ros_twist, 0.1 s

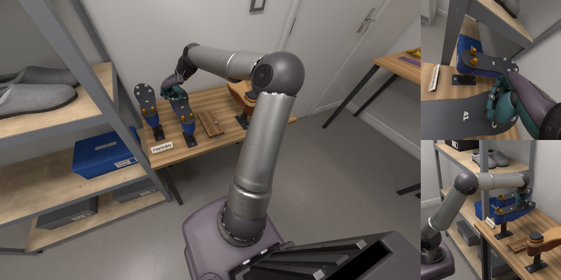R 611 45 166, 0 0 -100, 58 82 0, 7, tips 18 30 106, 18 60 108, 7 44 74, -10 40 66, -21 39 59. Base. Camera 11 123 627, 56 -25 -79, -40 -91 0

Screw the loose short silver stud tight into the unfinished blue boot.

twist: {linear: {x: -0.001, y: -0.004, z: -0.006}, angular: {x: 0.00, y: 0.01, z: -1.35}}
gripper: {position: 0.000}
thumb: {thumb_x: 0.004, thumb_y: 0.016, thumb_z: 0.005}
index: {index_x: 0.000, index_y: 0.000, index_z: 0.000}
middle: {middle_x: 0.000, middle_y: 0.000, middle_z: 0.000}
ring: {ring_x: 0.000, ring_y: 0.000, ring_z: 0.000}
little: {little_x: 0.000, little_y: 0.000, little_z: 0.000}
cmd_vel: {linear: {x: 0.000, y: 0.000}, angular: {z: 0.00}}
